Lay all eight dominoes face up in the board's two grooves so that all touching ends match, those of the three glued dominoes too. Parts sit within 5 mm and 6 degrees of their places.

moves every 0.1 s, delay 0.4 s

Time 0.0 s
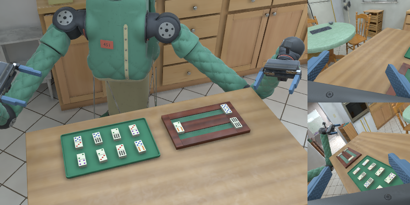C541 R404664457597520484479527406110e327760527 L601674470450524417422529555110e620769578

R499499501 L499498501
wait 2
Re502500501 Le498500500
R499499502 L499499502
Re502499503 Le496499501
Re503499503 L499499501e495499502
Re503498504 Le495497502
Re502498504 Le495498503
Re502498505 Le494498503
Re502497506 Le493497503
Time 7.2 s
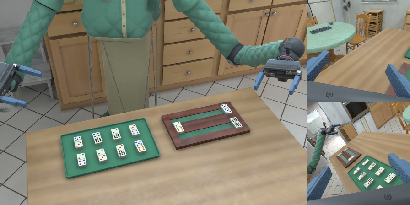C541 R404665457597520484480526406110e331733561 L601675470450524417422529555110e606731619

R499498501e505485507 Le491485502
Re505486507 Le492486502
Re504488505 Le494488501
Re503490503 L499498501e495491500
R499498501e503492502 Le497492499
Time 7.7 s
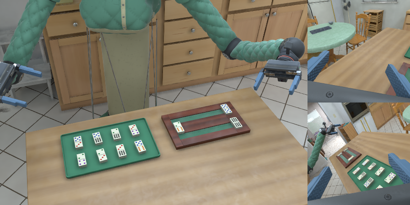C541 R404665457597520485480526406110e332726567 L601675470450524417422529555110e601724622

Re503493501 Le497493498
hold
Re502496499 Le499496498
L499497502
hold
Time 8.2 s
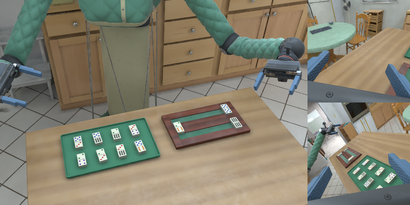C541 R404665457597520485480526406110e333720571 L601675470450524417422529555110e597719624

hold
hold
hold
L499498501
R500499501500500500493
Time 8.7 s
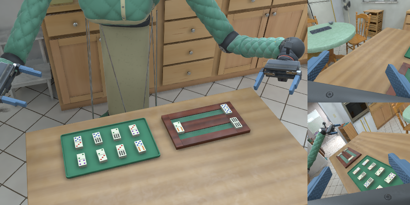C541 R404665457597520485479527406110e334719572 L601675470450524417422529555110e596717625

R505503499500501501500
R513510496501503503486
R519518492503508507500
R523525490506513512493
R523528490507517515500e500499500
R523530490507518516493
R522531491507518516500
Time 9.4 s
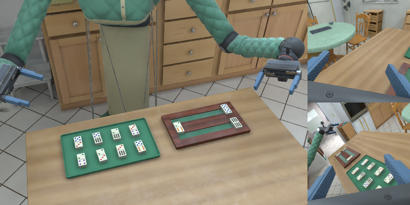C541 R407667456596522483477527406096e334719572 L601675470450524417422529555110e596717625

R520531491508517516493
R519531491508517516500e513501487
R518532491507517516493e519503486
R518533493507518516500
R516532493507518516493
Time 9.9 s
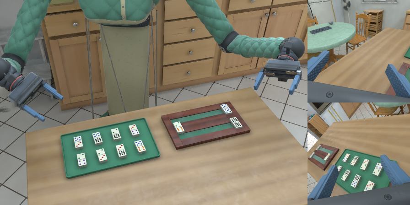C541 R419682450580547463446527420082e334719572 L601675470450524417422529555110e596717625

R515532493507518516500
R513532493507517516493
R512535493508516516500
R510534493507514514493e519496479
R508530495504509509500e503491482
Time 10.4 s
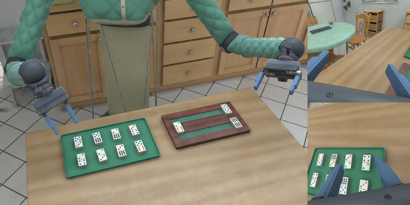C541 R429700445549572450418517445061e343720566 L601675470450524417422529555110e596717625

R504522496e491488486
R500511499500501500500e491491492
hold
R499498501500500500500
R499498501
